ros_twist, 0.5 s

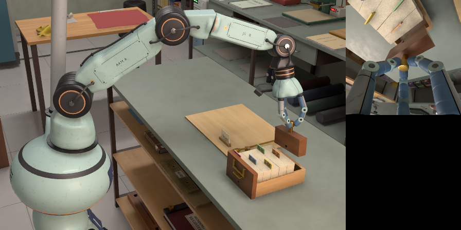R 652 -159 190, 13 -29 -95, 84 54 -5, 13, tips 0 -13 146, 14 9 146, -12 7 145. Base. Camera 0 -1343 898, 19 86 -47, 98 -21 0

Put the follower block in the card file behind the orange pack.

twist: {linear: {x: -0.017, y: -0.004, z: -0.062}, angular: {x: 0.00, y: -0.01, z: 0.01}}
gripper: {position: 0.017}
thumb: {thumb_x: 0.000, thumb_y: 0.000, thumb_z: 0.000}
index: {index_x: 0.000, index_y: 0.000, index_z: 0.000}
middle: {middle_x: 0.000, middle_y: 0.000, middle_z: 0.000}
cmd_vel: {linear: {x: 0.000, y: 0.000}, angular: {z: 0.000}}
